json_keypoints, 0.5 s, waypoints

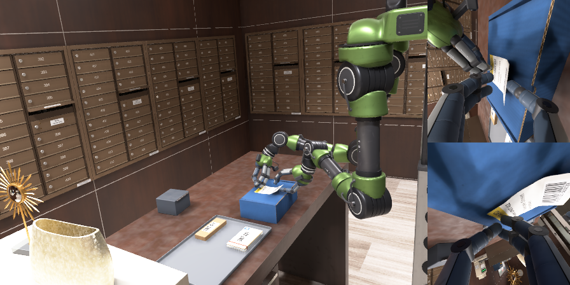R 571 3 105, 0 71 -70, -90 31 30, 0, tips 0 -3 144, 12 11 148, -12 5 146. L 461 5 119, 87 0 -49, -49 1 -87, 21, tips 0 21 147, 12 -17 147, -12 -17 146. Base. Camera -121 1315 723, 55 -79 -26, -83 -54 -10
{"right": {"points": [571.0, -82.3, 189.3, 580.5, -0.2, 101.7, 562.5, 5.9, 107.7], "thumb": [0.0, -3.4, 144.0], "index": [11.5, 11.4, 148.1], "middle": [-11.5, 4.8, 146.3]}, "left": {"points": [356.3, 5.0, 178.6, 450.6, 4.8, 101.6, 470.7, 4.5, 136.9], "thumb": [0.0, 21.1, 146.7], "index": [11.5, -16.5, 146.6], "middle": [-11.5, -16.8, 146.3]}, "base": [0.0, 0.0, 0.000]}

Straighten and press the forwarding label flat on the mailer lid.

{"right": {"points": [570.3, -81.8, 183.9, 580.2, -0.1, 96.0, 562.2, 6.1, 101.9], "thumb": [0.0, -3.2, 144.3], "index": [11.5, 3.3, 145.7], "middle": [-11.5, 4.1, 145.1]}, "left": {"points": [340.8, 5.1, 179.8, 436.3, 4.5, 105.2, 453.3, 4.3, 134.8], "thumb": [0.0, 14.3, 143.4], "index": [11.5, -16.6, 146.6], "middle": [-11.5, -16.9, 146.2]}, "base": [-0.1, -0.1, 0.000]}
